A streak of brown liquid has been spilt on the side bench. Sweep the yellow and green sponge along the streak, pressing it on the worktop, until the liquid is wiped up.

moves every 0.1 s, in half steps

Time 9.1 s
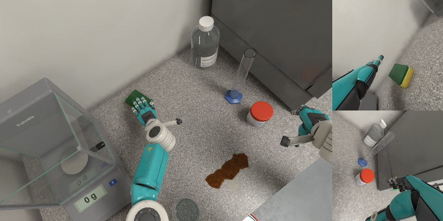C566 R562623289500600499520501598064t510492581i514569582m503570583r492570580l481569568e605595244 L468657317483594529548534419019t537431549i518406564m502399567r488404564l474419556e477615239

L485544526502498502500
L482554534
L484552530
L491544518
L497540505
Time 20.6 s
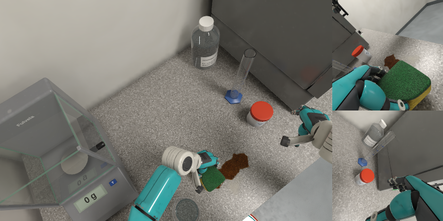C566 R562623290500600499520501598064t510492581i514569582m503570583r492570580l481569568e605595244 L513663271508595471413492451045t512502582i514446583m502447583r491450580l481450572e472619227

L521516461471506479500
L518524468476504484500
L514532477485502489500
L507540486493502495500
L503536493
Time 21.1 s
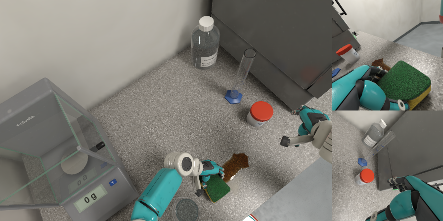C566 R562623290500600499520501598064t510492581i514569582m503570583r492570580l481569568e605595244 L517671265517588456411494455045t512502582i514446583m502447583r491450580l481450572e472620229

L501518496500500500500
hold
L502500498
L502500498
L504500497
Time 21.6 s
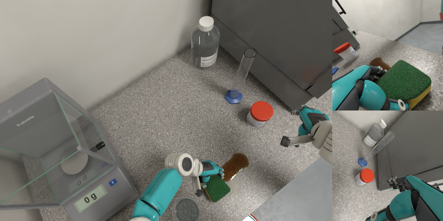C566 R562623289500600499520501598064t510492581i514569582m503570583r492570580l481569568e605595244 L517672265517588456411495455046t513502582i514446583m502447583r491451580l482450572e473620230

L513500505
L528500515
L539500523
L544498526
L546498527
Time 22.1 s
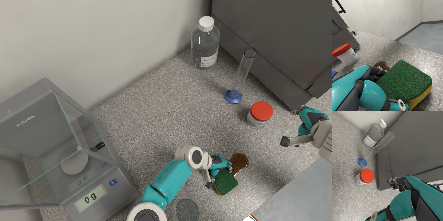C566 R562623290500600499520501598064t510492581i514569582m503570583r492570580l481569568e605595244 L524672270517588456411494455045t513502582i514446583m502447583r491451580l482451572e476619237

L546500525
L544500526
L544500526
L546500525
L546500525
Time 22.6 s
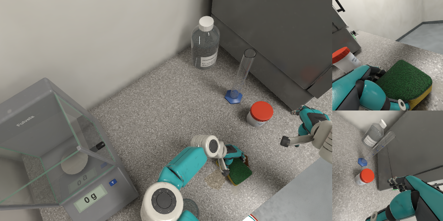C566 R562623289500600499520501598064t510492581i514569582m503570583r492570580l481569568e605595244 L536673277517588456411494455045t514502582i514446583m502447582r491452580l482451572e484619247

L544498528
L544500528
L546500525
L546500525
L542500524
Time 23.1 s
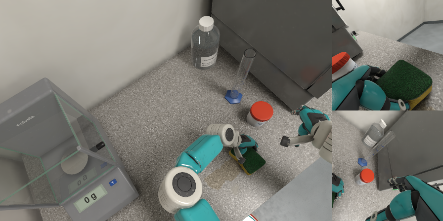C566 R562623290500600499520501598064t510492581i514569582m503570583r492570580l481569568e605595244 L547673285517588456411494455045t514502582i514446583m502447582r491452580l482451572e493620255

L537500521
L525500511
hold
hold
hold
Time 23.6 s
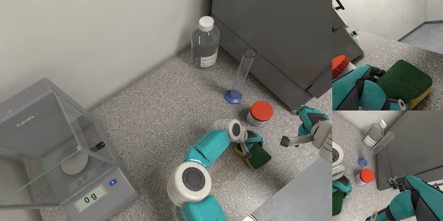C566 R562623289500600499520501598064t510492581i514569582m503570583r492570580l481569568e605595244 L551673288517588456411495455045t514502582i514446583m502447582r491452580l482451572e498621258

L501498496t496497500i500501500m500499500r501500501l500499500
L502496498t496503499i500492499m500491500r500490501l499490499
L502494498t496509497i500482497m500481498r500480499l499482496
Lt497510497i500480496m500479497r500477497l500481494e502508502
L501496496t498508497i500485496r501481496l500485493
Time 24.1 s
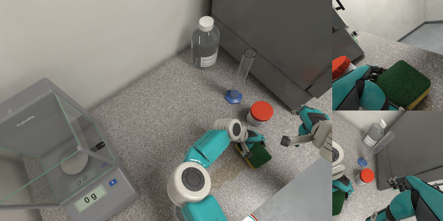C566 R562623290500600499520501598064t510492581i514569582m503570583r492570580l481569568e605595244 L551672288517588456411494455063t511512579i514428580m502428581r491430579l481432568e498621258

L501490496t498505497i500494498l500491494
L501472496t499503498r500496498
L499452496t499500500
L493434497t501499501
L485426499
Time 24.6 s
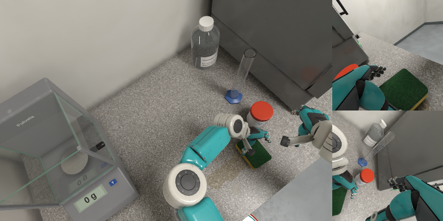C566 R562623290500600499519501598064t510492581i514569582m503570583r492570580l481569568e605595244 L550662288517588456411495455063t510515578i514424579m502424580r492424577l481426563e496617257

L464434503
L440448508
L423462512
L417472513
L417476515
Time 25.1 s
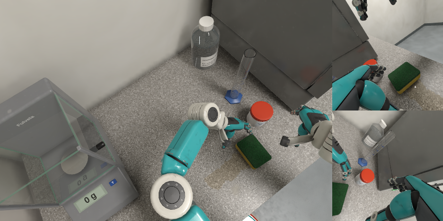C566 R562623290500600499520501598064t510492581i514569582m503570583r492570580l481569568e605595244 L532650292517588456411495455063t510514578i514424579m502424580r492424577l481426563e489614252

L421478514e499496496
L435480509e505490503
L452484506e507496505
L476492501
hold
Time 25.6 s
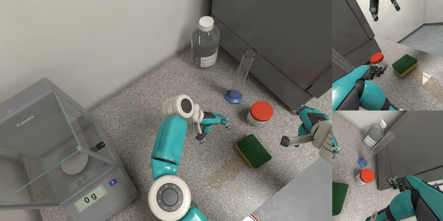C566 R562623290500600499520501598064t510492581i514569582m503570583r492570580l481569568e605595244 L519647295517588456411495455063t510514578i514424579m502424580r492424577l481426563e488613251

hold
hold
hold
hold
L503500493
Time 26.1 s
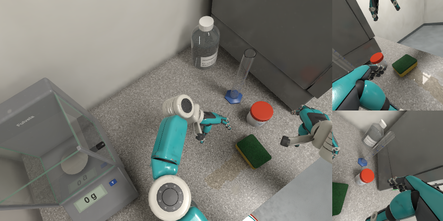C566 R562623290500600499520501598064t510492581i514569582m503570583r492570580l481569568e605595244 L519647295517588456411495455063t510514578i514424579m502424580r492424577l481426563e488613251

hold
hold
hold
hold
hold
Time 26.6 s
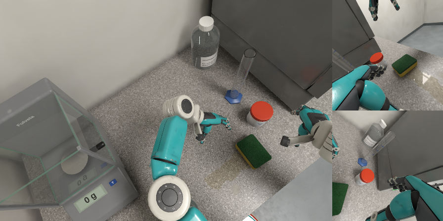C566 R562623290500600499520501598064t510492581i514569582m503570583r492570580l481569568e605595244 L519647294517588456411495455063t510514578i514424579m502424580r492424577l481426563e488613251

hold
hold
hold
hold
hold
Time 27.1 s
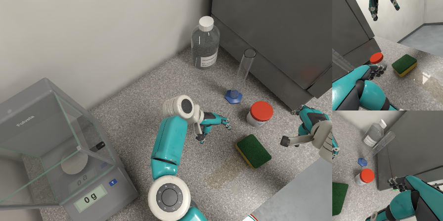C566 R562623290500600499520501598064t510492581i514569582m503570583r492570580l481569568e605595244 L519647294517588456411495455063t510514578i514424579m502424580r492424577l481426563e488613251

hold
hold
hold
hold
hold
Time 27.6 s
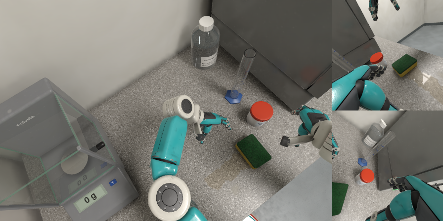C566 R562623290500600499520501598064t510492581i514569582m503570583r492570580l481569568e605595244 L519647294517588456411495455063t510514578i514424579m502424580r492424577l481426563e488613251

done
